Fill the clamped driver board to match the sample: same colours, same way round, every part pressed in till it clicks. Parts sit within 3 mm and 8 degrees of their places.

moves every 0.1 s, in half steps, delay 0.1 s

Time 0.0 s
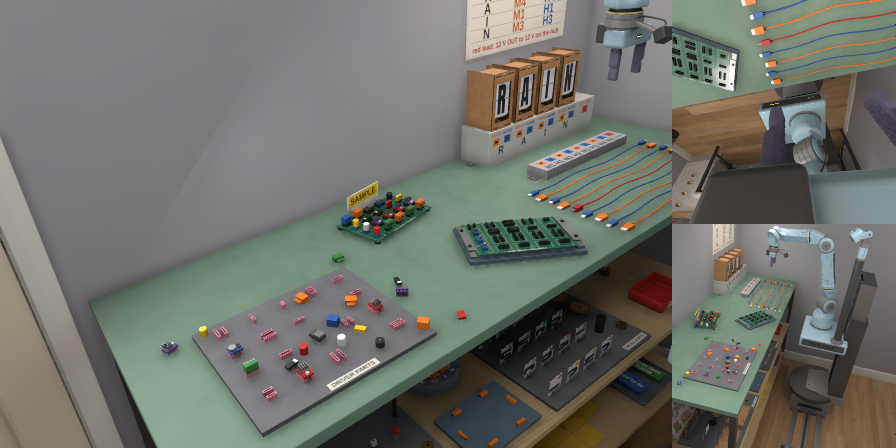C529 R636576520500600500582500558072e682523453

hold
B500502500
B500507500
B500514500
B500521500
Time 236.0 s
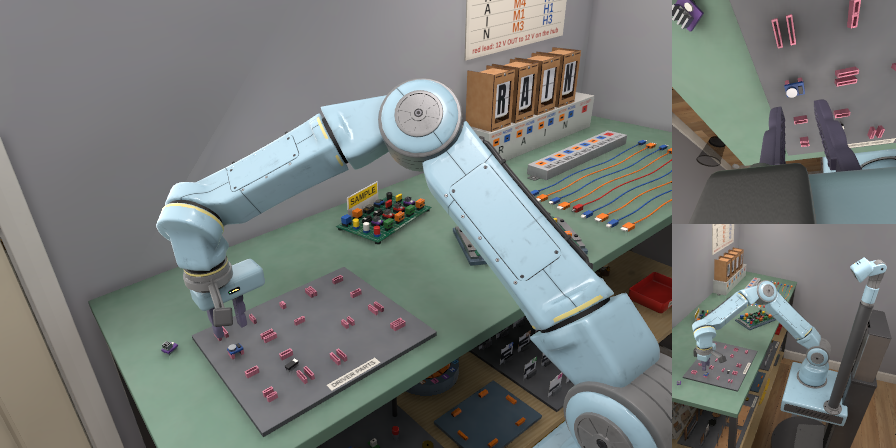C529 R446633410500600500582500558028e524557412

R500530500500500502500
R502536500
R502530502
R500524502
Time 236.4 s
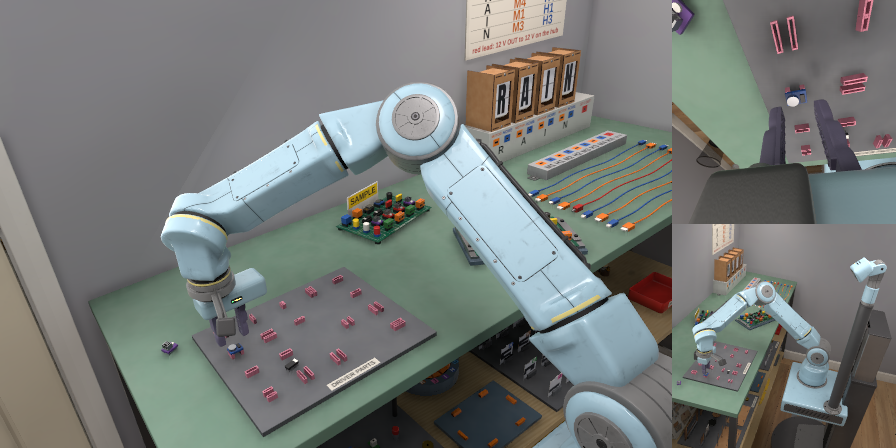C529 R447638410499600500582501558028e524558413

R500520500
R502512500
R504506503
hold
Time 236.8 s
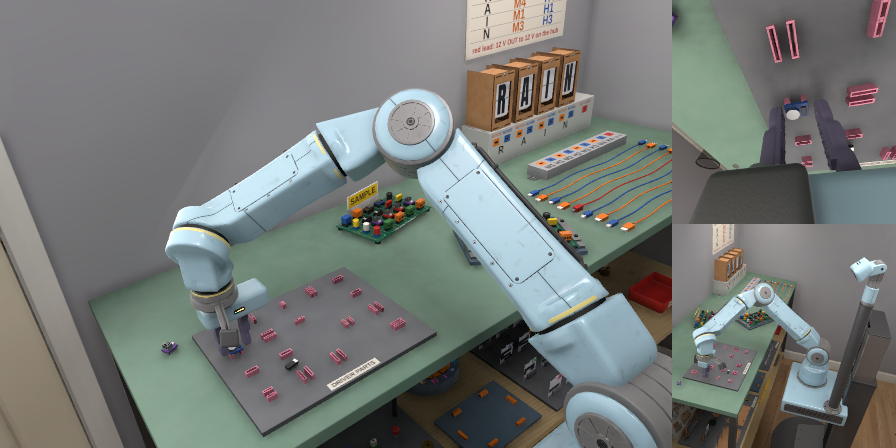C529 R447642410499600500582501558028e523560414

R500500500
R500500500500500500472
hold
hold
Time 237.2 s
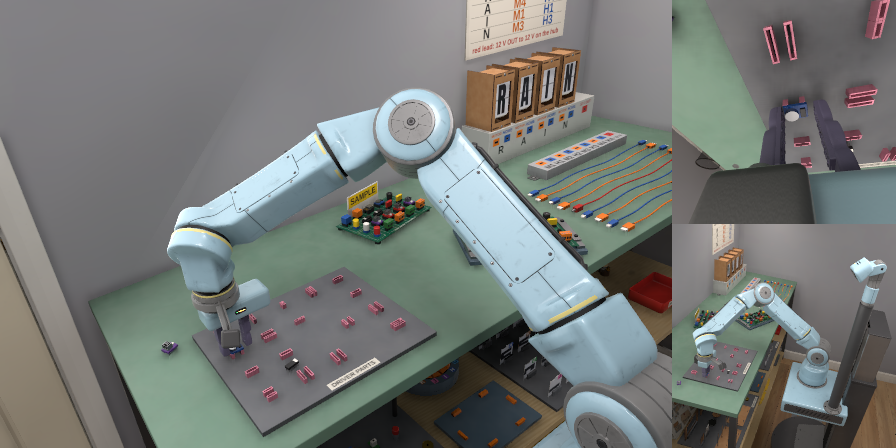C529 R447642410499600500582501558024e523560414

hold
hold
hold
hold
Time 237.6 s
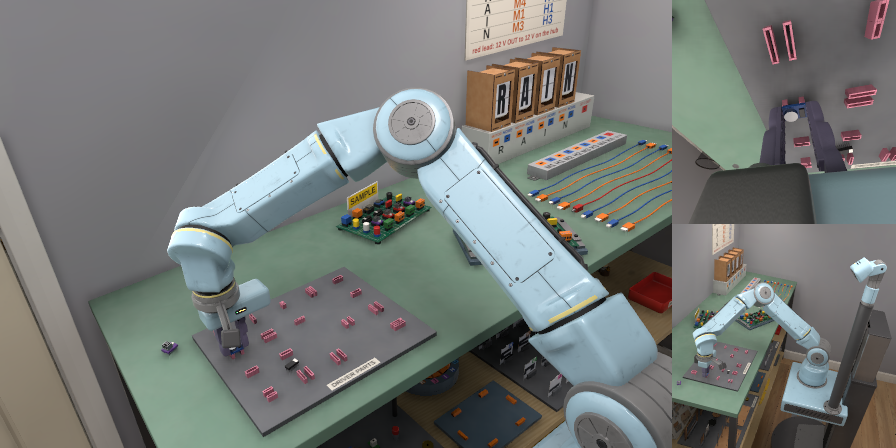C529 R447642410499600500582501558020e523560414

hold
R500486500e504498503
R506468503e512490500
R527454517500502500500
R552446529498504500500
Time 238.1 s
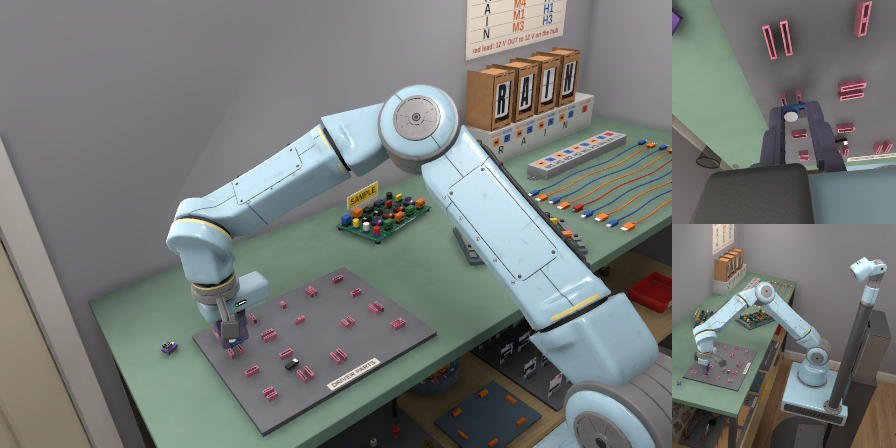C529 R448638411499600500582501558020e524559415

R577458546498506500500
R594478557500508498500e585464511
R601490562500510500500e587470511
R604496565500512500500e588474507
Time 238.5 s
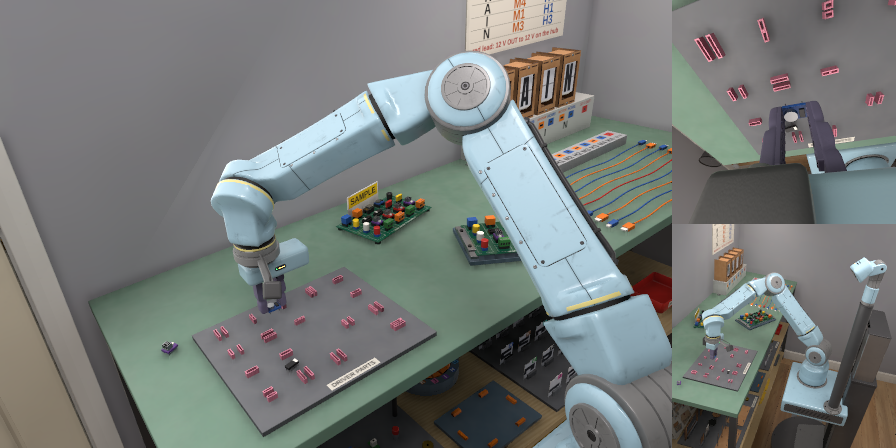C529 R466630422499600500585501553020e540550415

R605498563500514500500e585476503
R603500563500514498500e579480500
R605500563500512498500e578484497
R605500563500512500500e574486495
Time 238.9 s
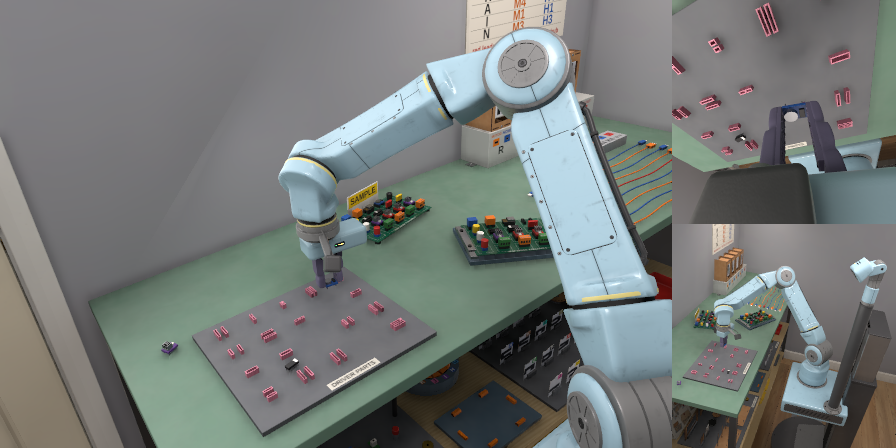C529 R488630436499600500590501544020e558545416

R603500563500514500500e570490494
R603500563500514498500e566494493
R603500563500512498500e562496493
R605500563500512500500e562498495
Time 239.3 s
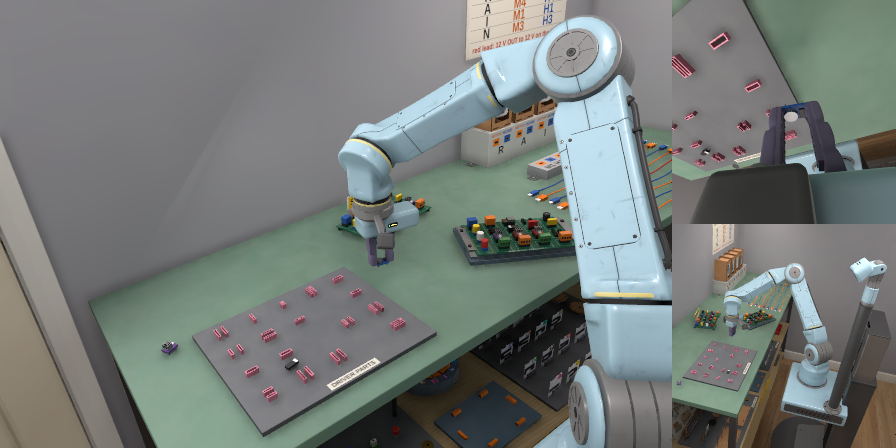C529 R511630450500600500594500535020e574543415

R603500563500514500500e558502496
R601500562500514500500e553506497
R603500563500512498500e551508499
R605500563500512498500e551512501
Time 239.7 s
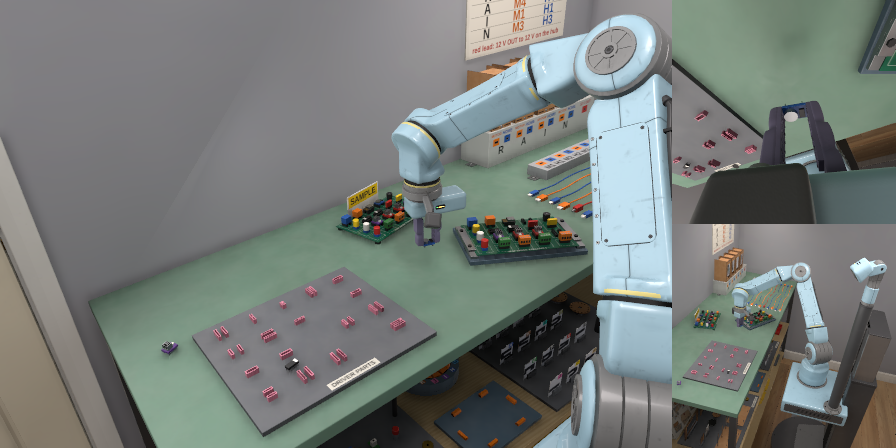C529 R533630464499600500597501526020e587543414

R603500563500512500500e548514504
R605502563500514500500e546518506
R601500562502514500500e541520507
R605500563502514498500e539524511
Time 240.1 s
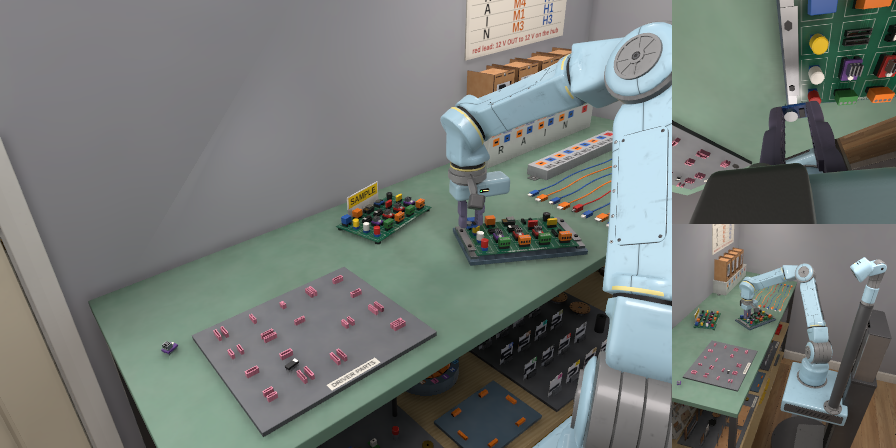C529 R556630478499600500599501516020e598547415

R603502563500512498500e536528516
R599508560500510500500e533534520
R594514557500508500500e531536522
R579520548e526536523
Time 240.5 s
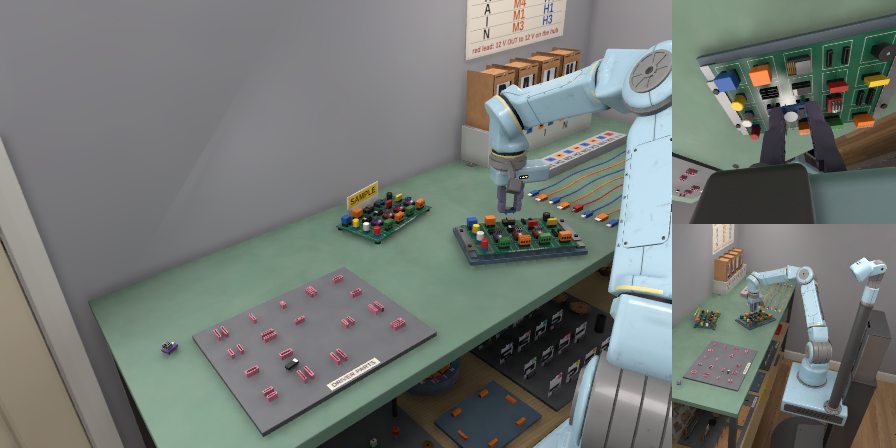C529 R578631492499600500600501508020e606553419

R551524533500502498500e519530520
R524524514
R507514505
hold
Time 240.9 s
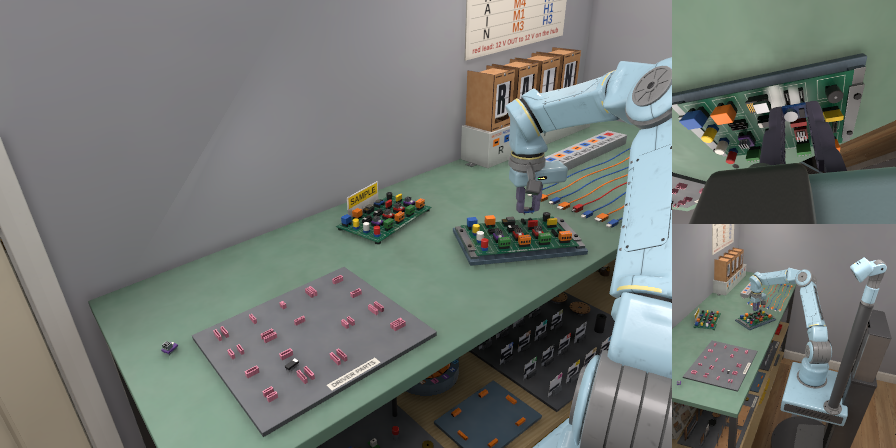C529 R588636498500600500600500507020e610559423

hold
R500510500502502502500
R500518500
R500518500
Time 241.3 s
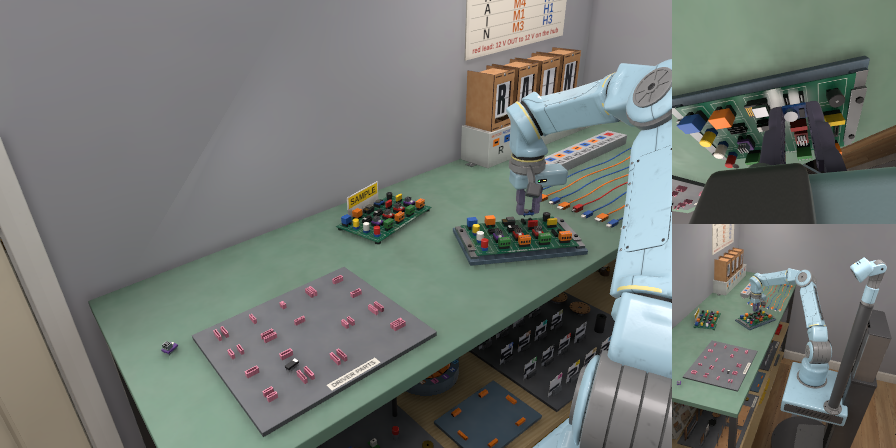C529 R588637498499600501600501506020e611560423

R500512500
R500512500
R500516500
R500520500
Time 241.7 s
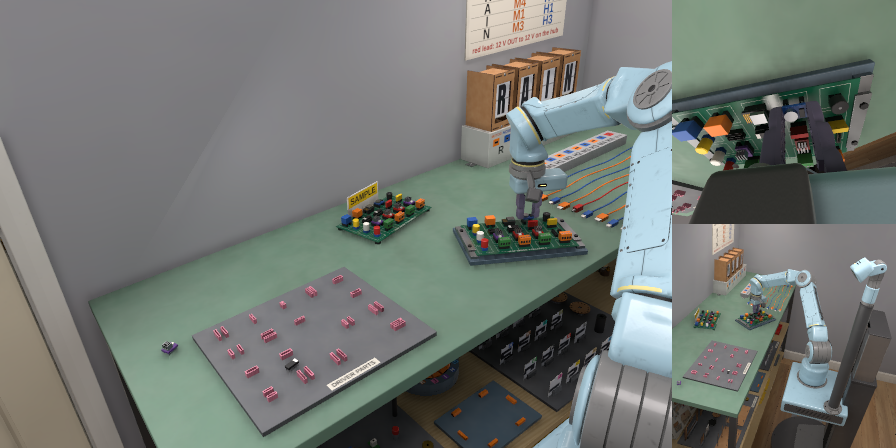C529 R588639498499600501600501506020e611561424

R500526500
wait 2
R500520502
hold
R500522502
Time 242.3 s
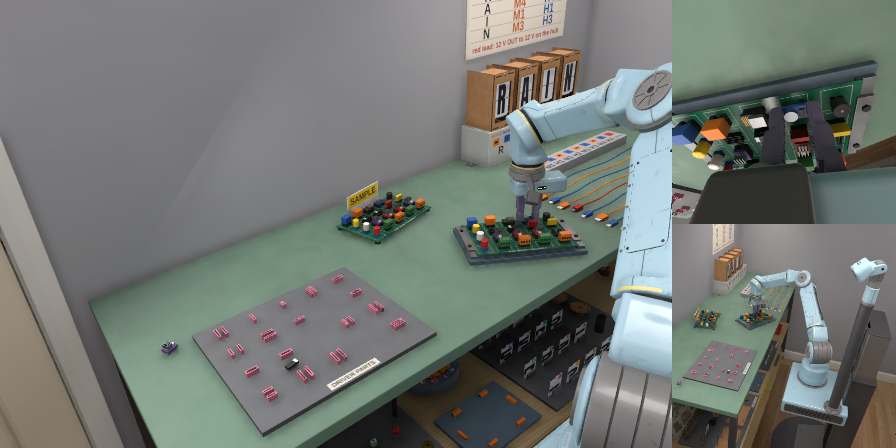C529 R588641498500600501600500505020e611561424

hold
hold
R500510502
R500500502
R500498502
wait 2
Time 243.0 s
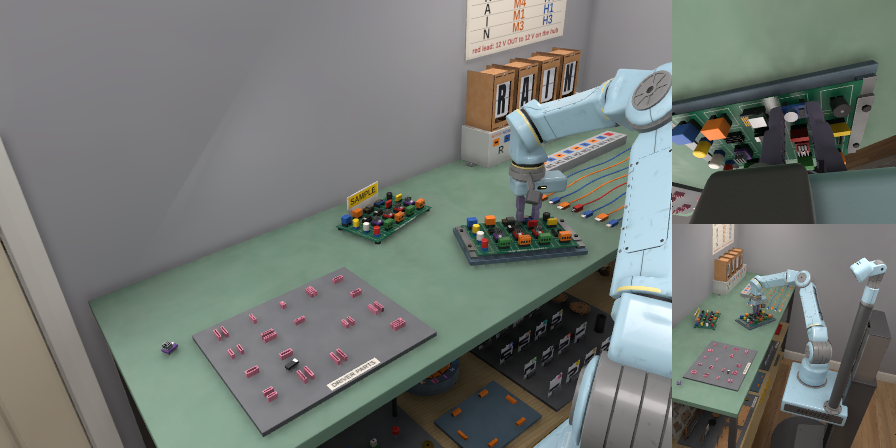C529 R588640498499600501600501505020e611561424

R500498502500500500510
R500498502500500500505
hold
hold
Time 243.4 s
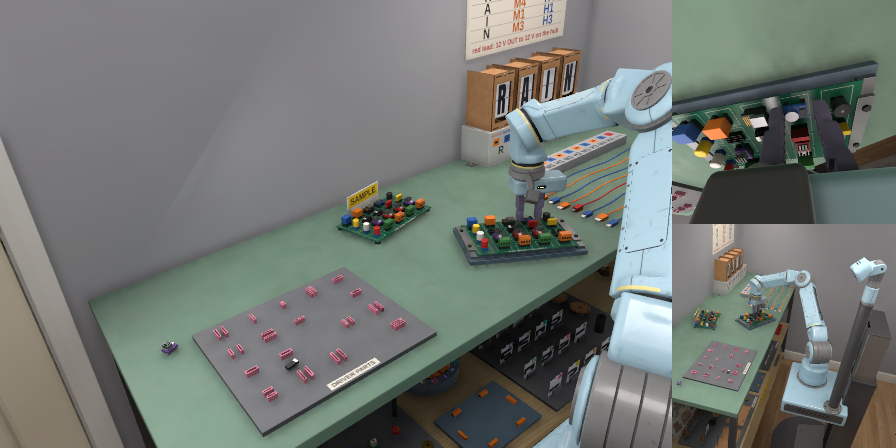C529 R588640498499600501600501505026e611561424

R500500500
R498500500
R498492500
R496480499
R481466493
R457456480
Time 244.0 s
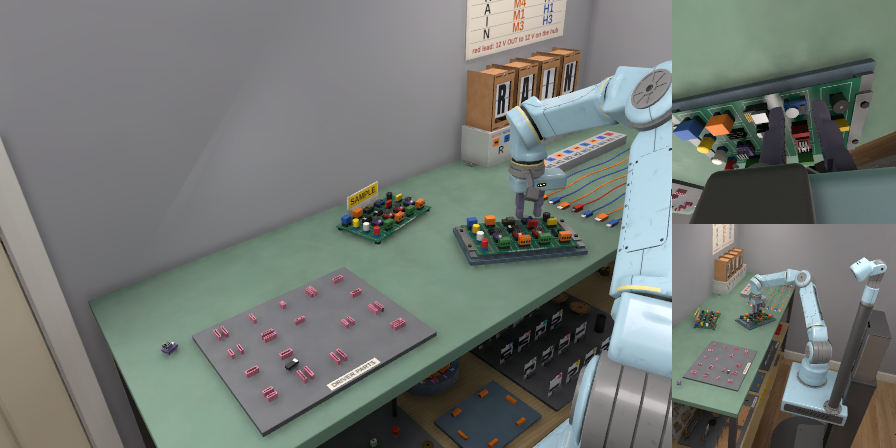C529 R588638498499600501600501505026e611560424

R429458467500504500500e473464479
R406472457500506500500e467466482
R396486453500508500500e460470487
R394494453500510500500
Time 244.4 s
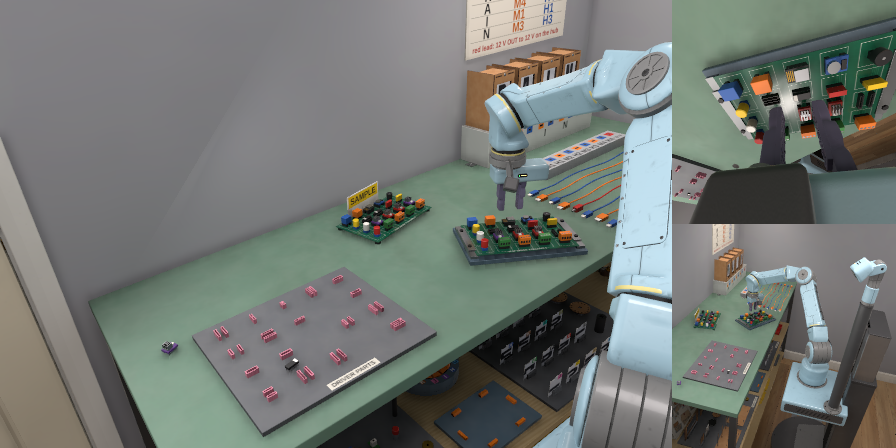C529 R573630491499600501600501503026e605553420

R393498453500510500500
R393500453500510500500
R394500453500512502500e451486500
R395500451500512502500e451490502
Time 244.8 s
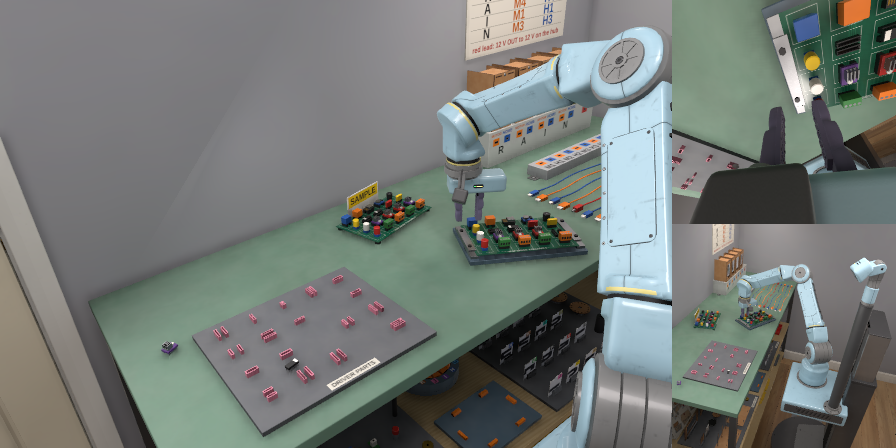C529 R550629480500600501600500495026e593547418

R395500451500510500500e445492501
R393500451500510500500e441494502
R393500453500512500500e438496503
R394500453500512500500e438500505
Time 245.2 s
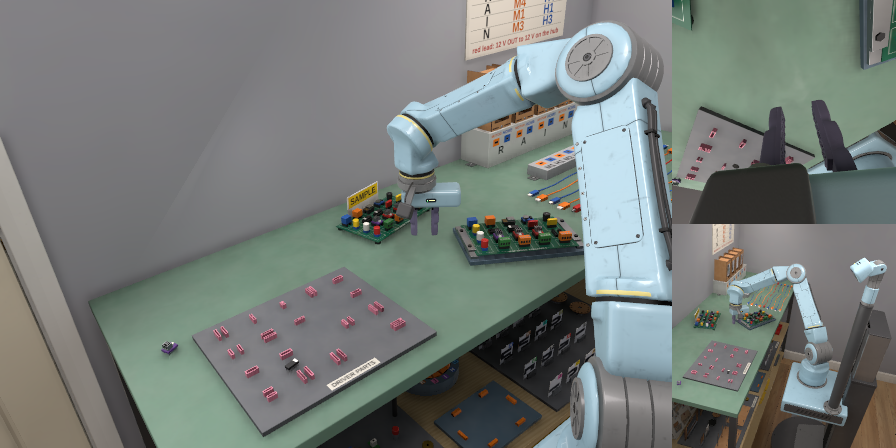C529 R526629469500600501599501487026e581545418

R391500452500510502500
R393500453500510502500
R393500453500512500500
R394500453500512500500e428512504
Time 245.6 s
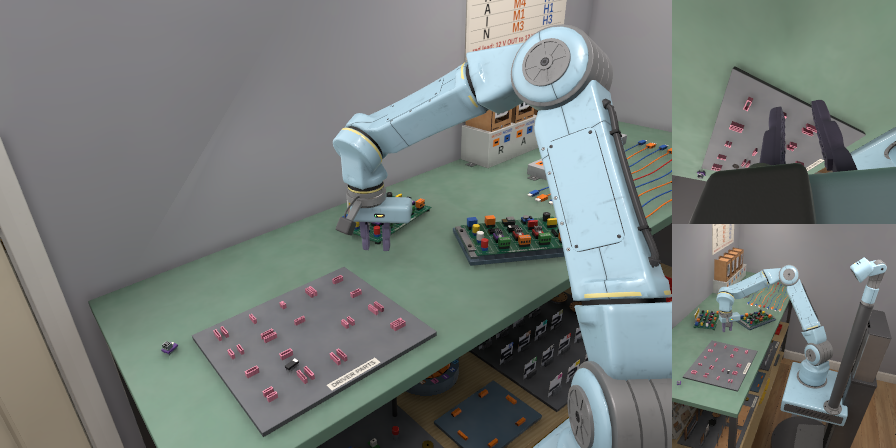C529 R503629459499600501598501478026e567546418

R394500453500510500500e430518504
R394500453500510502500
R393500451500510502500
R393498451500510500500
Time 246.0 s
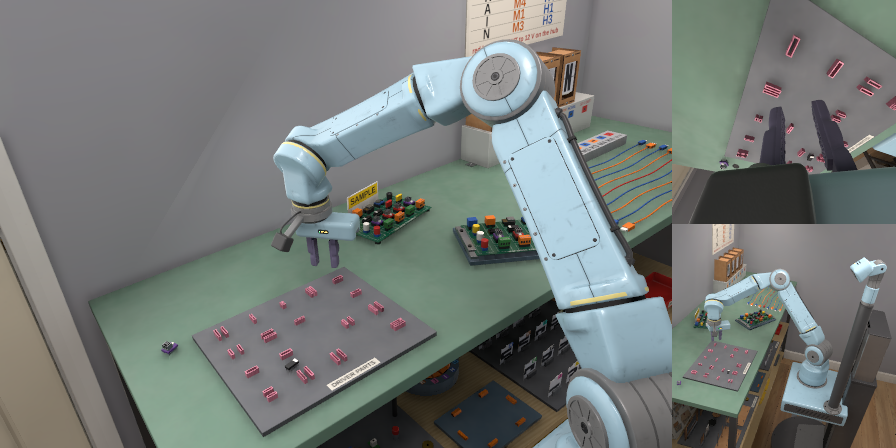C529 R480629448500600501595500470026e550549418

R393500451500512500500e416530491
R393500453500512500500e419534490
R393500453500510502500e414538483
R393500451500510502500e413540477
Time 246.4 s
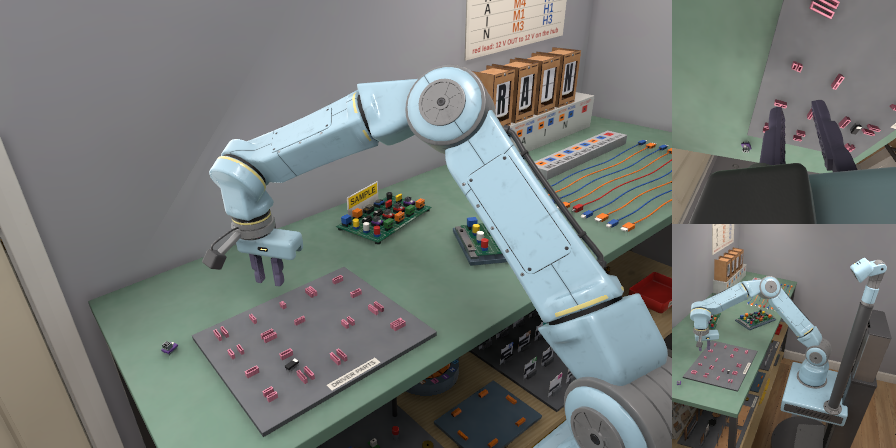C529 R456629437500600500592500461026e532555416

R395502451500510500500e411546472
R391506450500510500500
R398514454502508502500
R414522461502506502500
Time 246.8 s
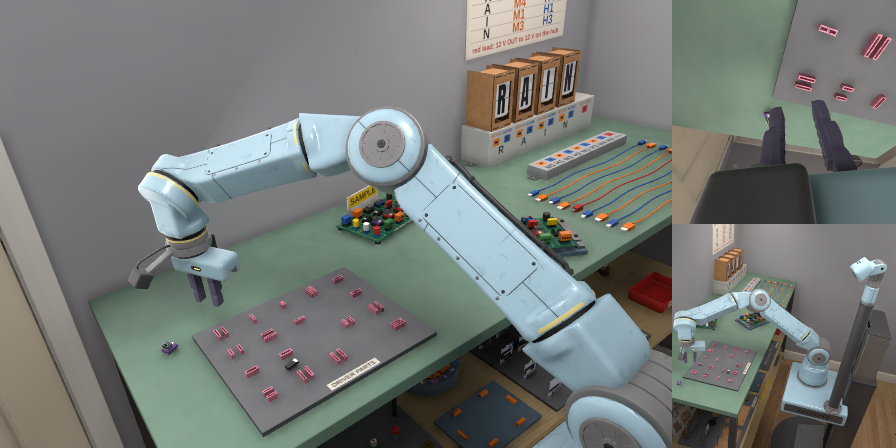C529 R432630426500600500589499454026e511566409

R434526470
R462528483
R485520495
hold
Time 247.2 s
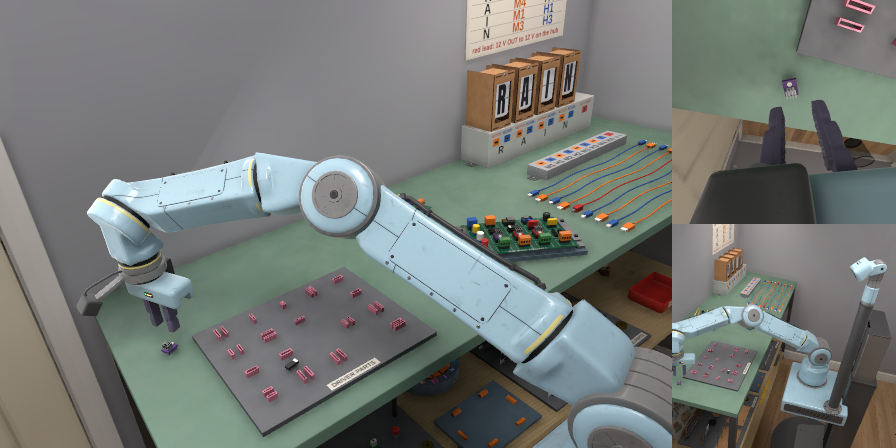C529 R418635419500600500588500452026e498576402

hold
hold
hold
R500514500
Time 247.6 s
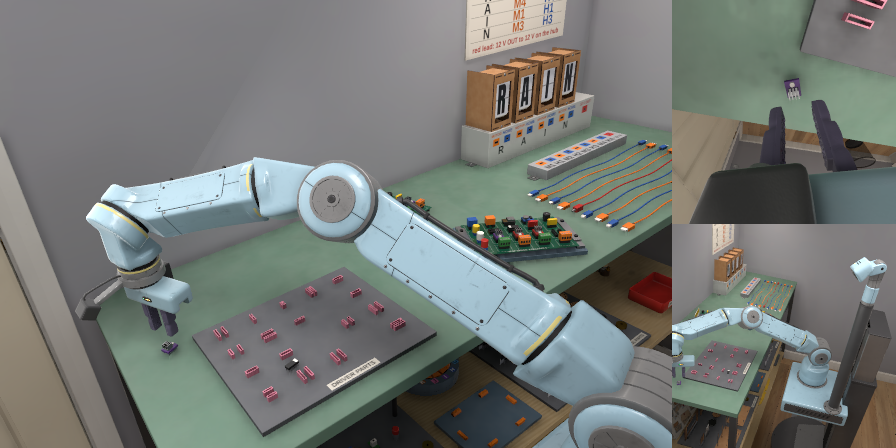C529 R418636419500600500588500452026e498577402

R502528500498502500500
R502534500
R500532500
R500526500
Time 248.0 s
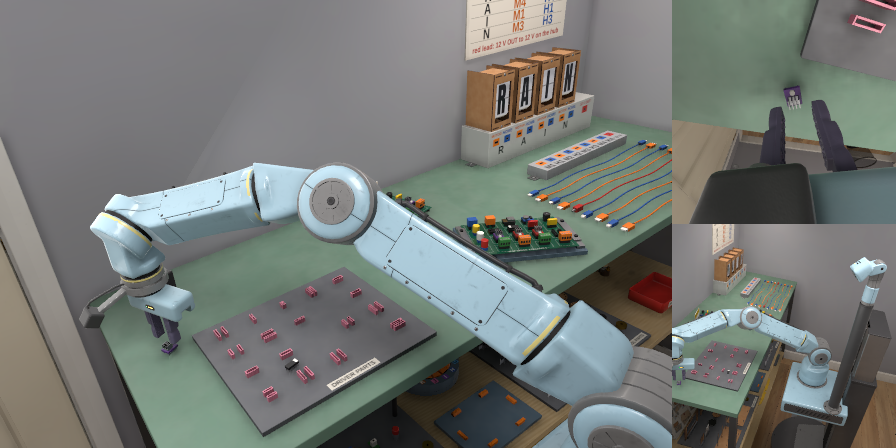C529 R418641419500600499587500451026e497578404

R500520500
R502510500
R504506499
hold
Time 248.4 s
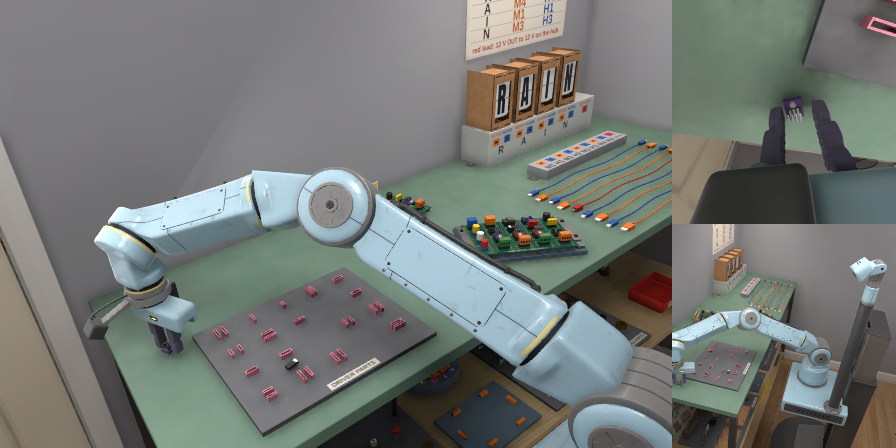C529 R418645419500600499587500451026e497580404

hold
hold
R500500500500500500474
hold
hold
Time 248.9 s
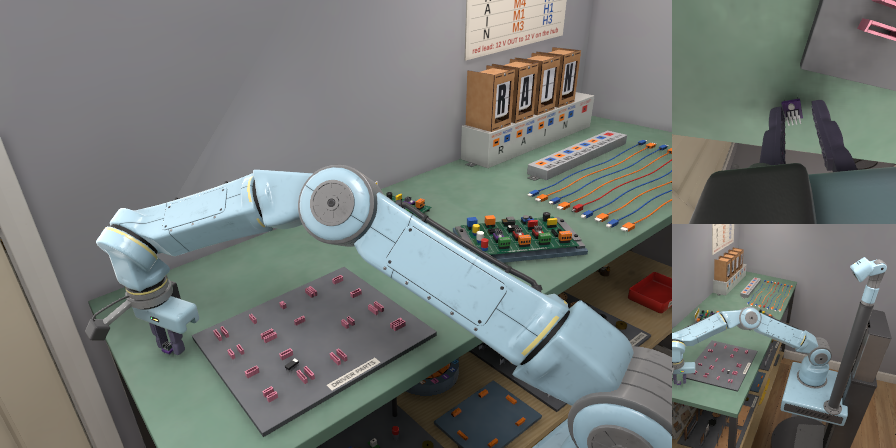C529 R418646419500600499587500451026e498579405

hold
hold
hold
hold
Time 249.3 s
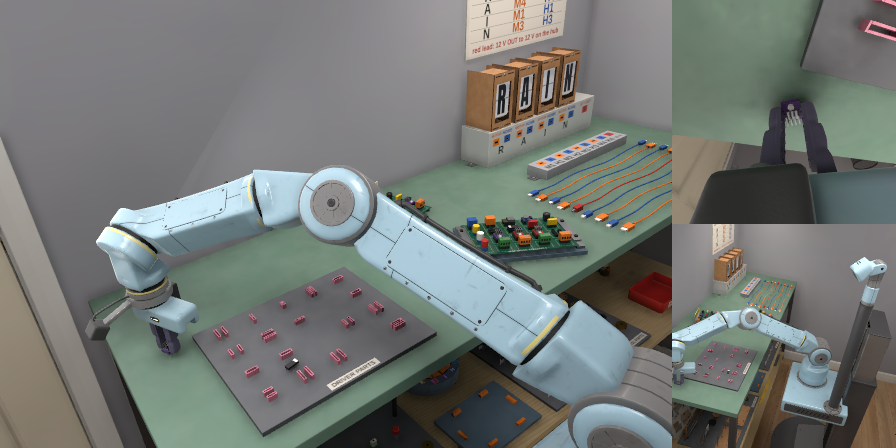C529 R418646419500600499587500451016e498580405

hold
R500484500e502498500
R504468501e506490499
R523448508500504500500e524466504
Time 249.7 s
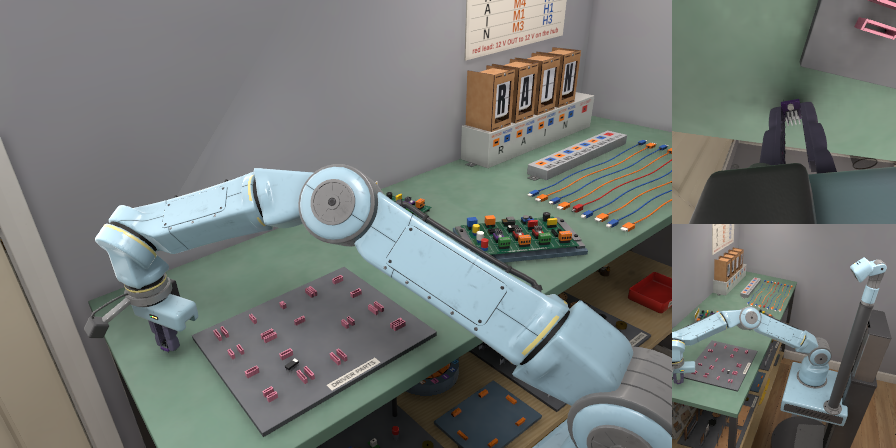C529 R418643419500600499587500451015e498579405

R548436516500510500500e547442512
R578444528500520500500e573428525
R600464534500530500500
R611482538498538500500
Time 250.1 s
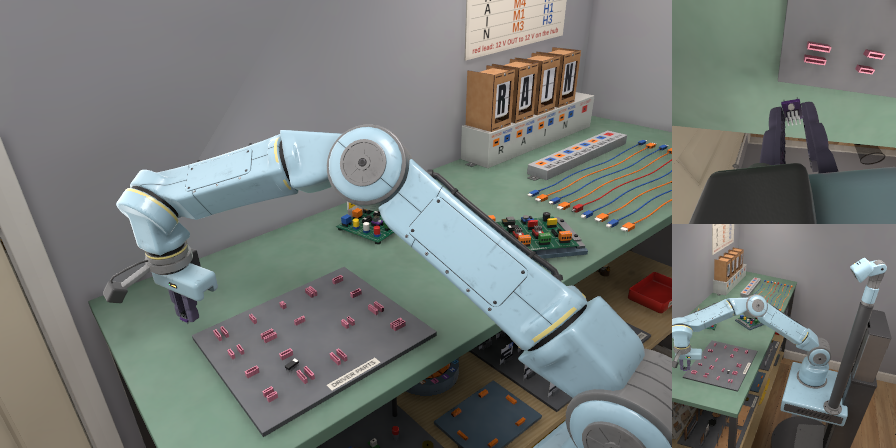C529 R431632424500600500581500442017e508568408

R610492535498544500500
R611498538500548498500
R611498538500548500500e584452507
R609500537498548500500e582458504
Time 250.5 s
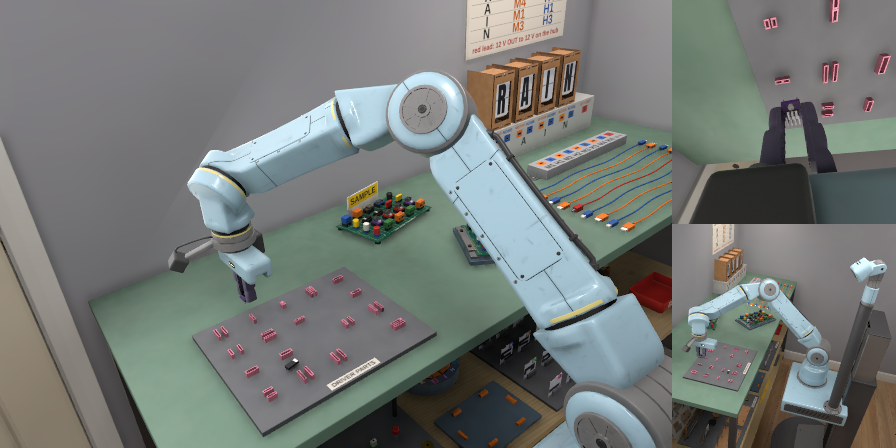C529 R452630431500600500561500421016e528553411

R609500537498548500500e576460497
R609498537500548500500e571460490
R607500537500548500500e566466485
R611500538500548500500e564468483
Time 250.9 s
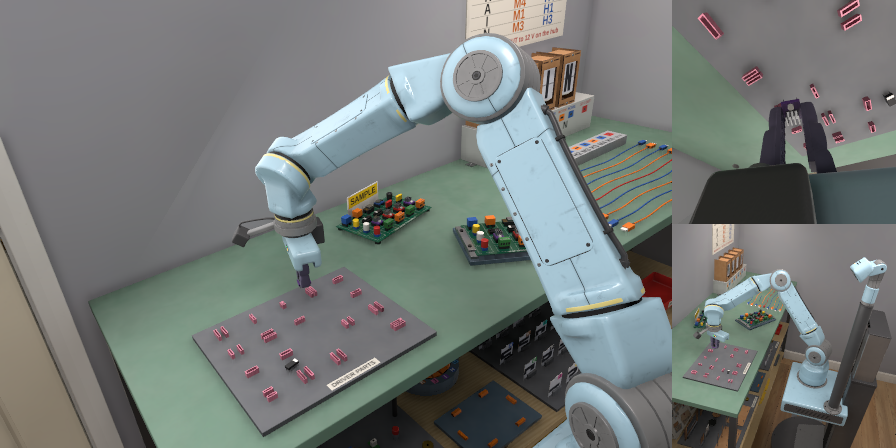C529 R476630439499600500529500404015e545544411

R609500537500548500500e560472482
R609500537500548500500e556476481
R609500537500548500500e552480481
R608498535500548500500e546482482
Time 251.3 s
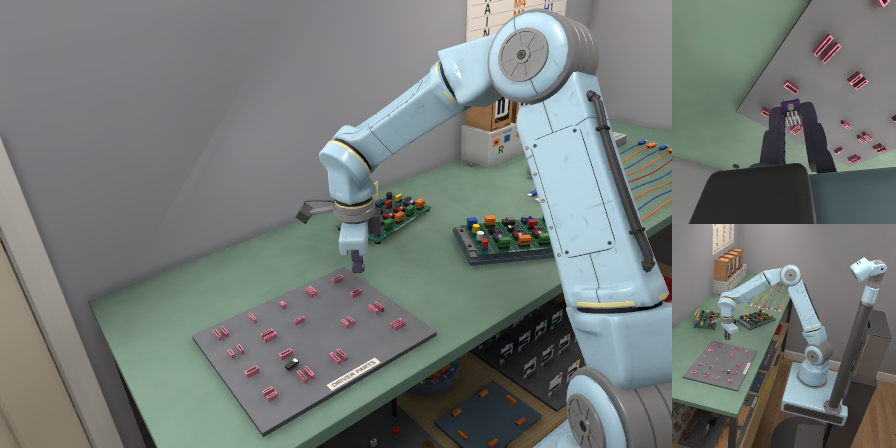C529 R503630449499600500487500401015e558538407

R608500535500548500500e544484483
R609500537500548500500e541488487
R609500537500546498500e539492488
R609500537500548498500
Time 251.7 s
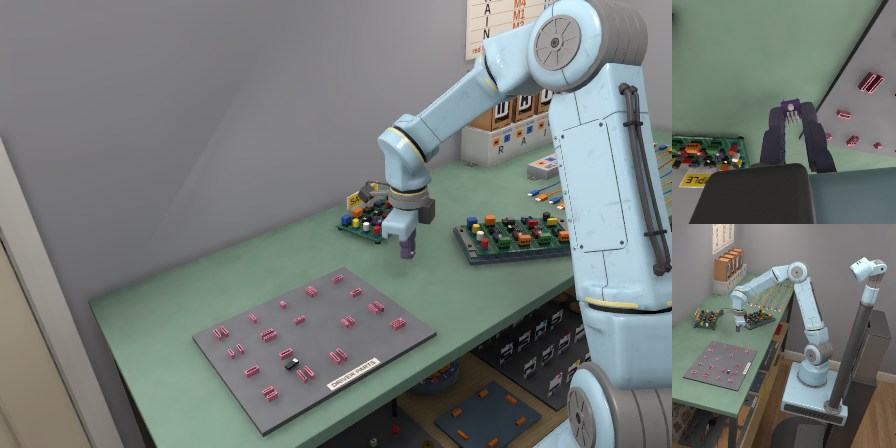C529 R527630457499600500452500412015e568534403

R609500537500548500500
R609498537500548500500
R610500535500548500500
R608500535500548500500e537506507
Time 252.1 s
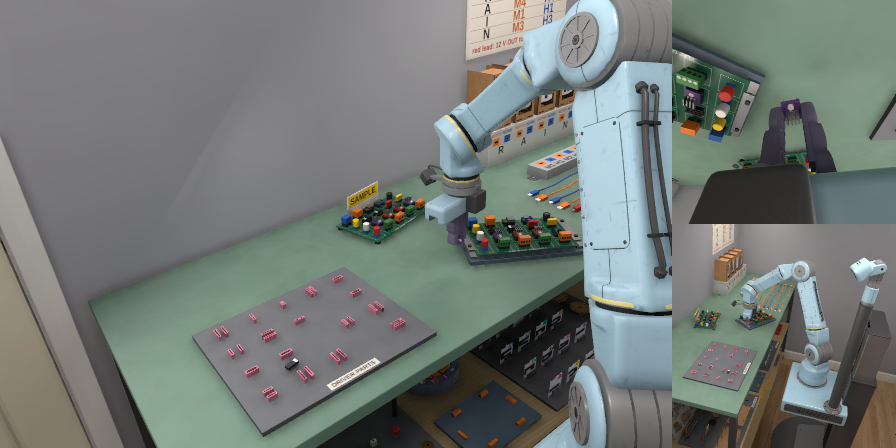C529 R551630465500600500424500435015e576534402

R607500537500548500500e539510511
R607500537500546498500e534512514
R608500535500546498500
R610504535500542500500
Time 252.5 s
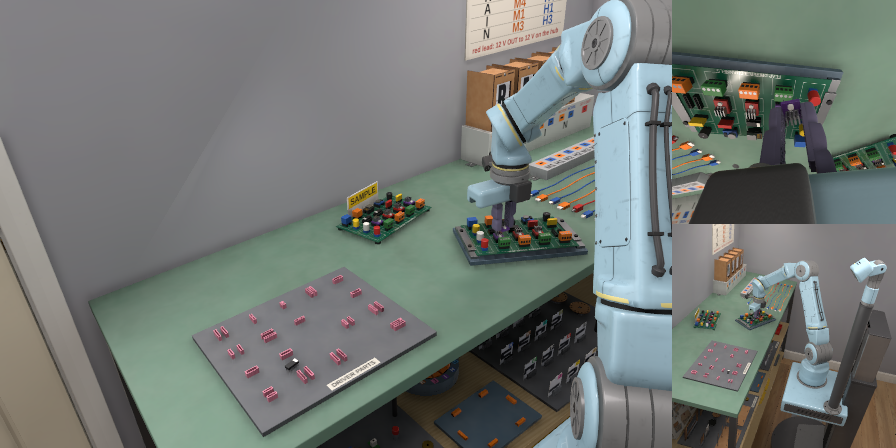C529 R575630474500600500406500467015e584536404

R609506537500536500500
R602512534502526500500
R586518529502516498500e540526525
R558524518500508498500
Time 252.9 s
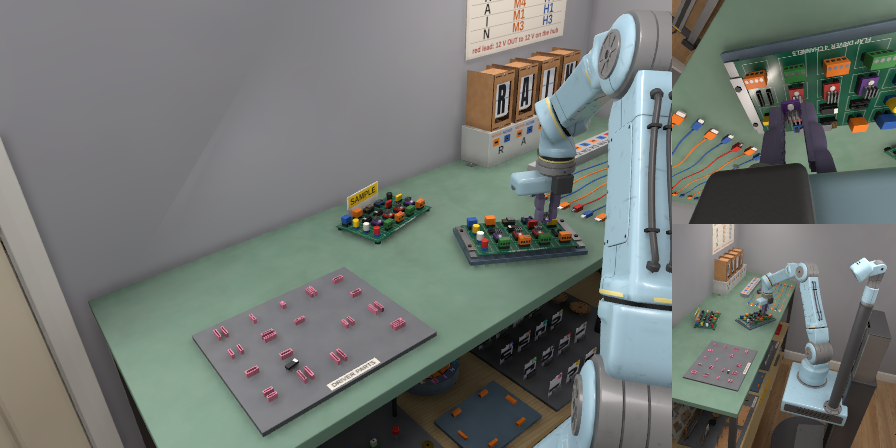C529 R595632481499600500401499490015e591540409

R527526509
R508516503
hold
hold
